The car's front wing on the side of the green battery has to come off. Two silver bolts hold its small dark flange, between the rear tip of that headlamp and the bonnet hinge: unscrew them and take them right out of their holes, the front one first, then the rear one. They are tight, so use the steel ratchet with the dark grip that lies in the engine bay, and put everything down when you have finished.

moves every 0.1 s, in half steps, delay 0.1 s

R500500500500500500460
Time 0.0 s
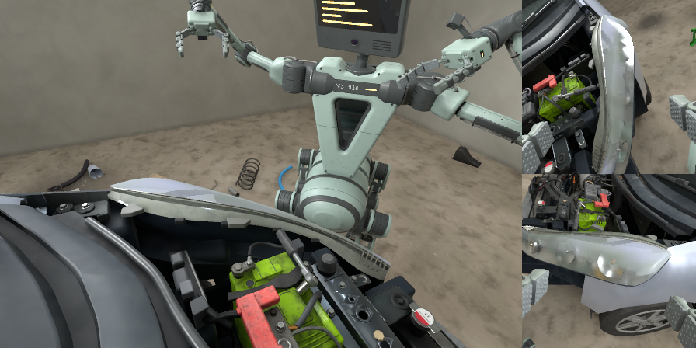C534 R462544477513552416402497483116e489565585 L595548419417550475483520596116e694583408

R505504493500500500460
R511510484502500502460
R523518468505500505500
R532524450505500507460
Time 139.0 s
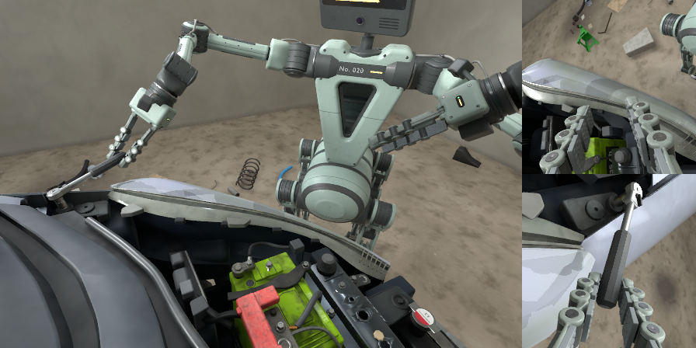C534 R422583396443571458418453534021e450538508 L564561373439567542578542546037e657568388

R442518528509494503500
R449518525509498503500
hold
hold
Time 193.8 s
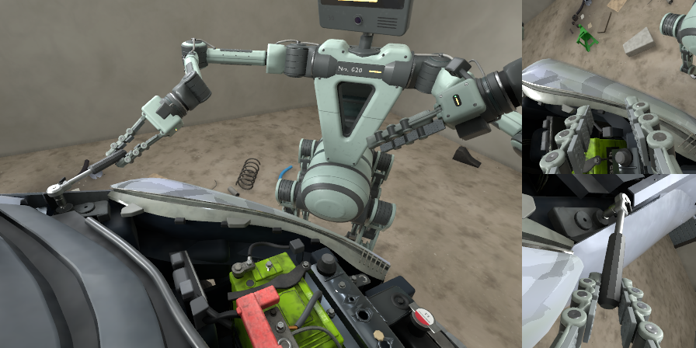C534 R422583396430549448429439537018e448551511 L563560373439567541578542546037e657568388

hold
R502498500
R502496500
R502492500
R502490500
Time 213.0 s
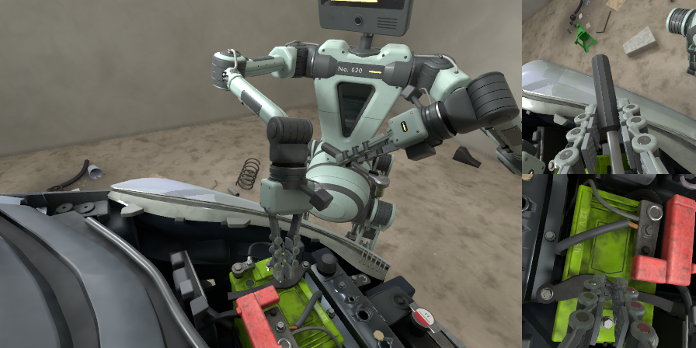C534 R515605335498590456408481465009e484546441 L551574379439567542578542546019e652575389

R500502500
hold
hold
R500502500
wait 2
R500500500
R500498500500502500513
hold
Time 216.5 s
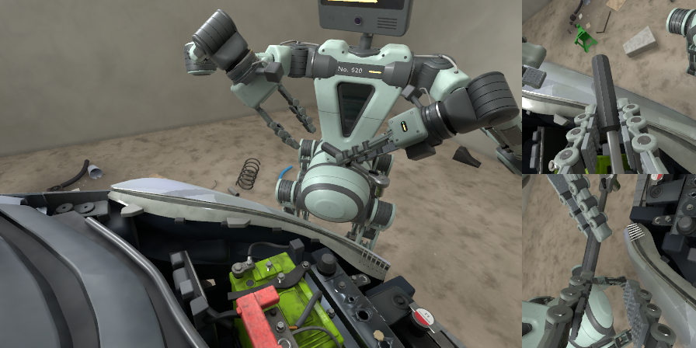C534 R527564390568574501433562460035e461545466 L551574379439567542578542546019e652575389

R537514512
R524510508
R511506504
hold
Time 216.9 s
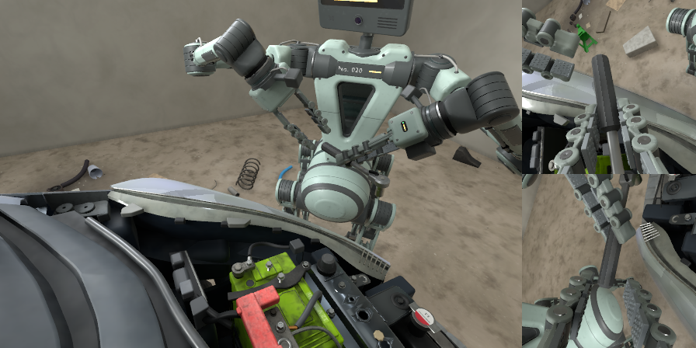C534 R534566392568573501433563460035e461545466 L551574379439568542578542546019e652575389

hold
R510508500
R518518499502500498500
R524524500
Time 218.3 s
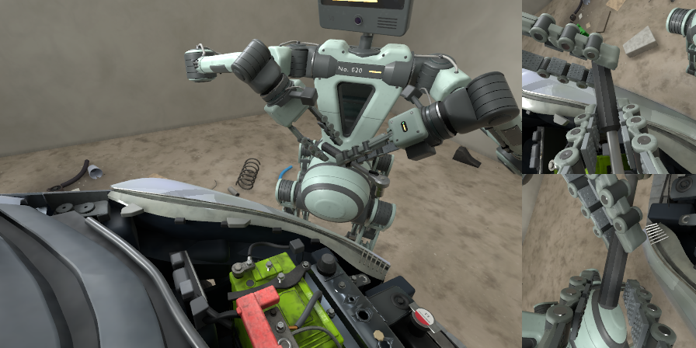C534 R541573392569573502434564461033e461548465 L551574379439568542578542546019e652575389

hold
hold
hold
hold
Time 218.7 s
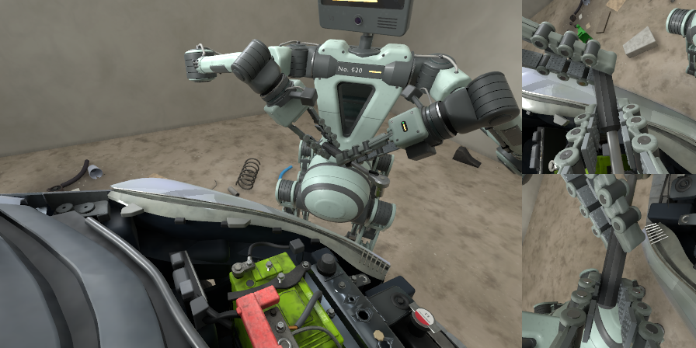C534 R541573392569573502434564461019e461548465 L551574379440567542579542546019e652575389

hold
hold
L500500500500500500515
hold
hold
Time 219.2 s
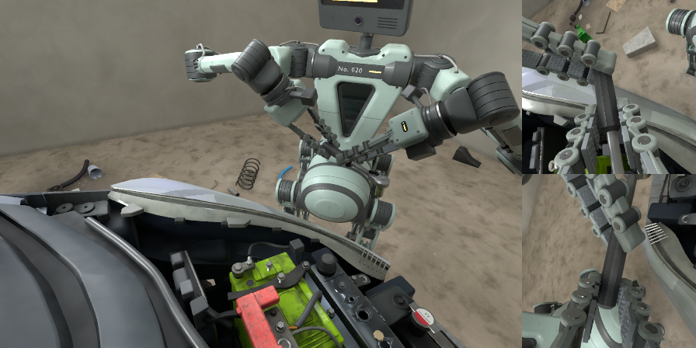C534 R542573392568573502434564461019e461548465 L551574379440567543579542546026e652575389

R500500500
hold
hold
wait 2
L509490494
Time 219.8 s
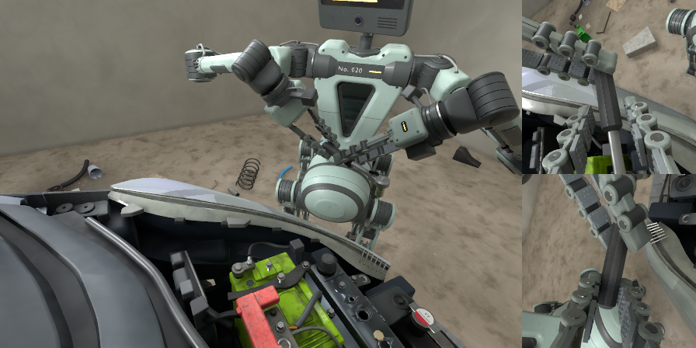C534 R542573392568573502434564461019e461548464 L551574379440567542579542546034e652575389

L520478487
L533462476
R498500498 L542452471
R495504493495502505500 L547448468
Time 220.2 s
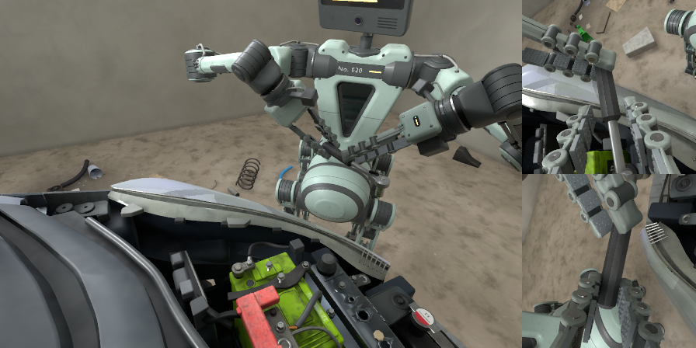C534 R541573392569573502434564461019e461548465 L556568375439567542578542546034e654571388

R488512488490506514500 L545448468
R478520479484510523500 L535458476
R470528468475512533500 L524474484
R465534463472514539500 L511490492
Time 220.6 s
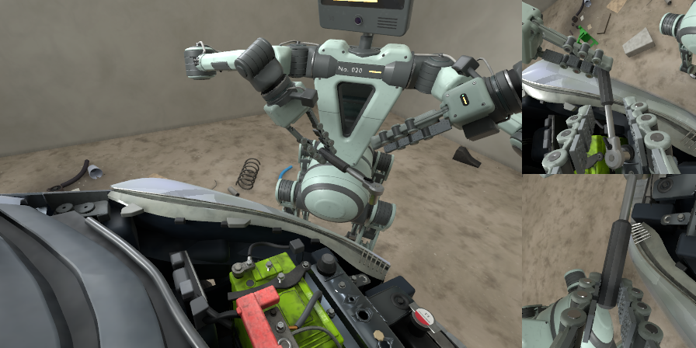C534 R538577388558581491423550460019e461545466 L565558369439567542579542546034e656565388

R463536460468516542500
R461538458467516542500 L500500500
R461538458467516544500
R461542458469518544500
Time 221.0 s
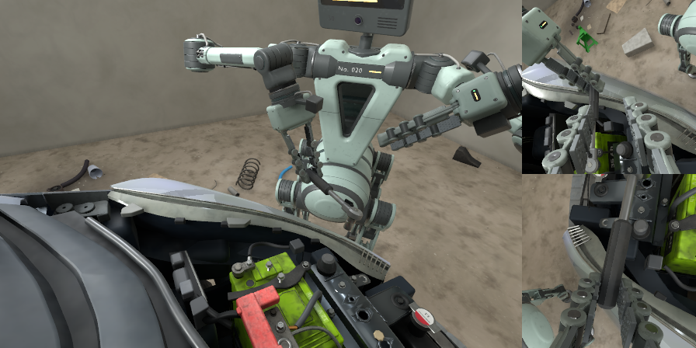C534 R529586379527590466408513463019e461540467 L566557369440567542579542546034e656565388

R461548460468518542500e510486488
R461556462470514539500
R464566467475512533500
R476574478485508519500
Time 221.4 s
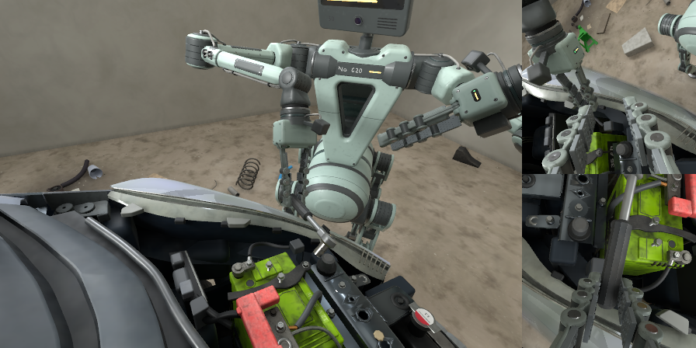C534 R520599370491582443406473477019e464541463 L566557369440567542579542546034e656565388

R486572490493502507500
R491554497498500502500
R494534499
R498516500
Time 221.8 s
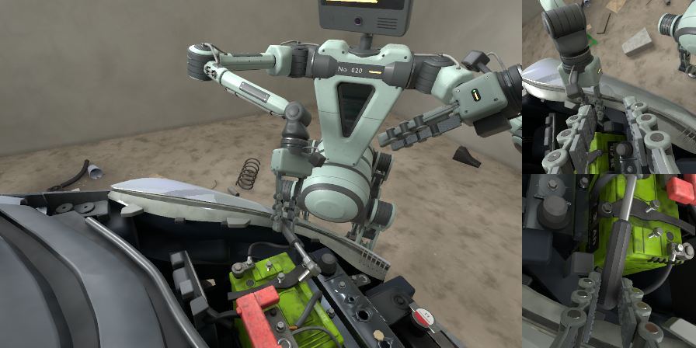C534 R517611368487580441407469479019e464547461 L566557369440567542579542546034e656565388

hold
R500498500
hold
hold
hold
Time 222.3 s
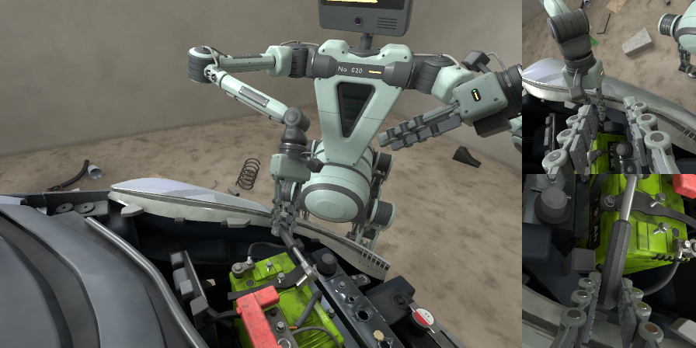C534 R517612368487580441407470479019e464547461 L566557369440567542579542546034e656565388

R500508500
R500516500
R500518500
R500514500
R500510502e500498500
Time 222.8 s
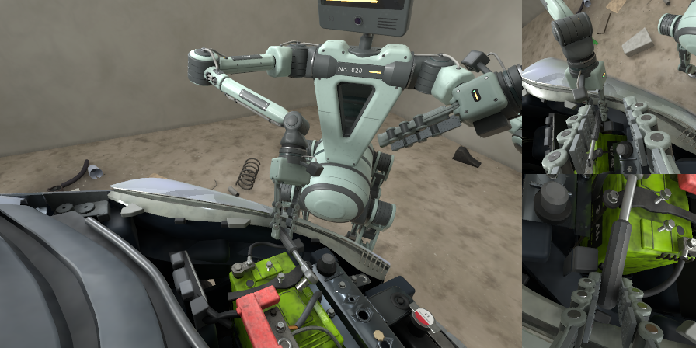C534 R517616368487580441407470479019e464549460 L566557369440567542579542546034e656565388

R500508500498498500500
R500504500
R500502500500500500500
hold
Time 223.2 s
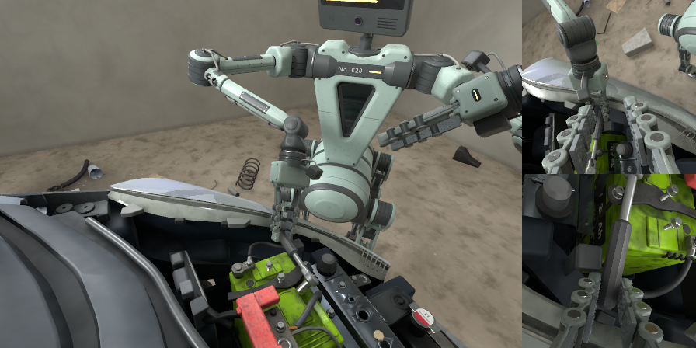C534 R518617368488580441407469478019e464549460 L566557369440567542579542546034e656565388

hold
hold
hold
R498502500
hold
hold
R498502500500500500517
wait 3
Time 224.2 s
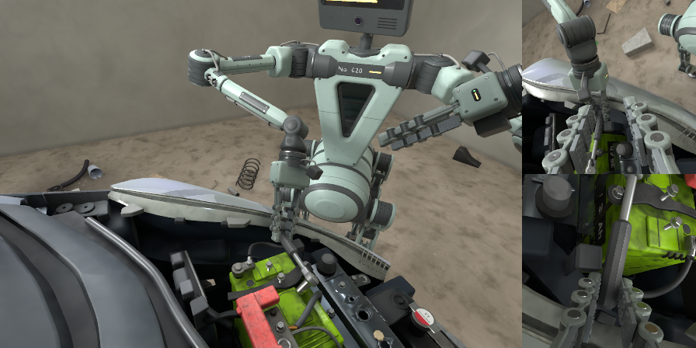C534 R517617368488579441407469478023e464549461 L566557369440567542579542546034e656565388

hold
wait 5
R502498500
hold
hold
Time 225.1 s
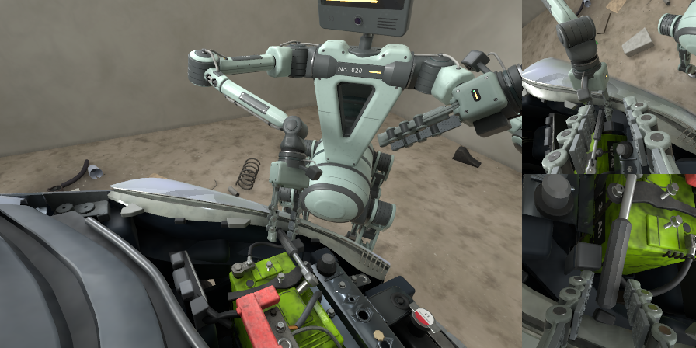C534 R517617368487580441407469478036e464549461 L566557369440567542579542546034e656565388

hold
R503490506
R505476515
R502460524
R498444527
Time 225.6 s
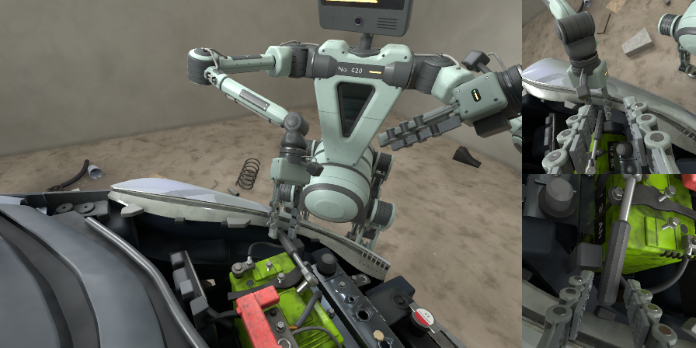C534 R518614370488579441407469478036e463547463 L566557369440567542579542546034e656565388

R493432521
R488424510e493460521
R480424499e497458519
R476424492
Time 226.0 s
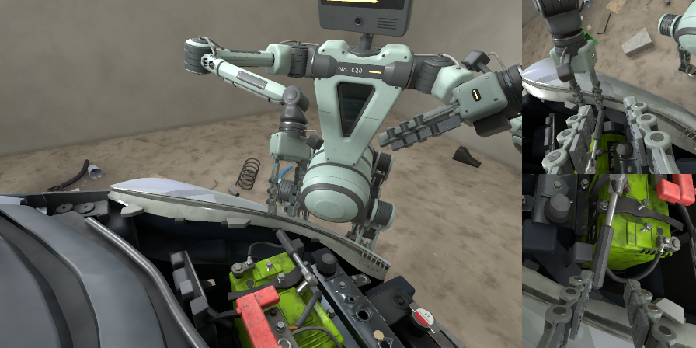C534 R516598374488579440407469478036e461539468 L566557369440567543579542546034e656565388

R476428490
R478434489
R483452493
R489468494
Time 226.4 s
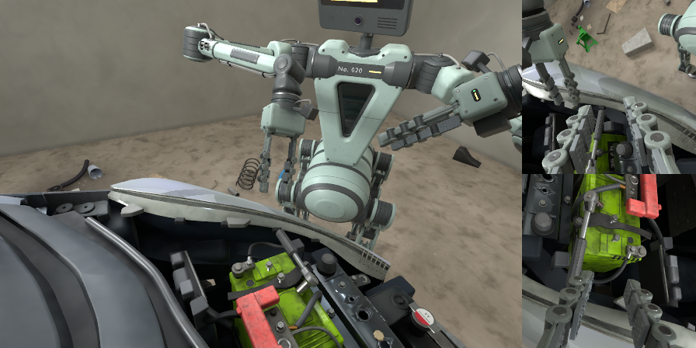C534 R511582372488580441407470478036e460534471 L566557369440567542579542546034e656565388

R493484497
hold
hold
hold
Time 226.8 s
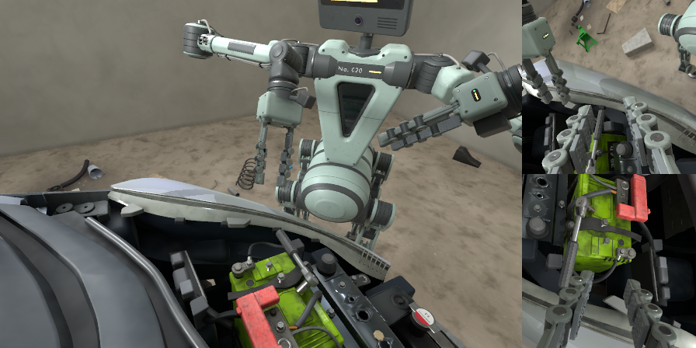C534 R510580372488579441407469478036e460533471 L566557369440567542579542546034e656565388

hold
hold
R500502500
hold
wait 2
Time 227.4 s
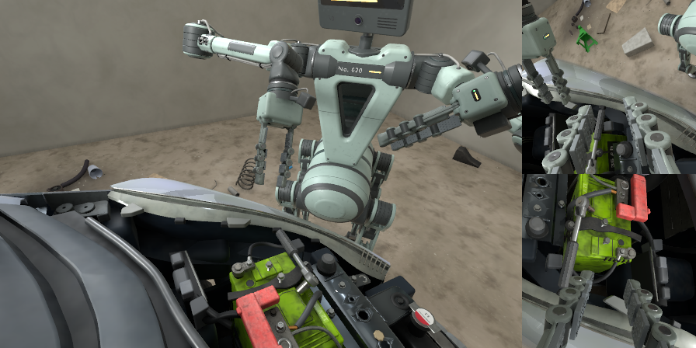C534 R510580372488579441407469478036e460534471 L566557369440567542579542546034e656565388

hold
hold
hold
hold
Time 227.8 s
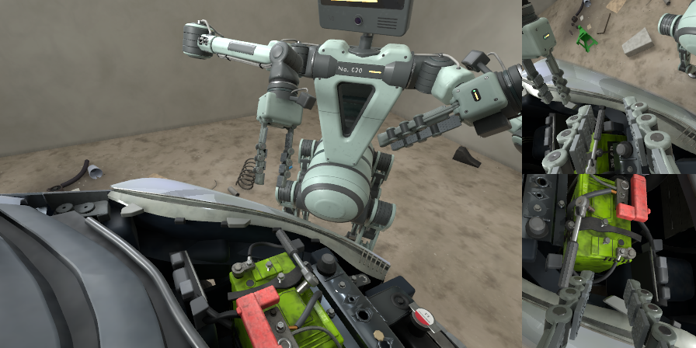C534 R510580372488579441407469478036e460534471 L566557369440567542579542546034e656565388

hold
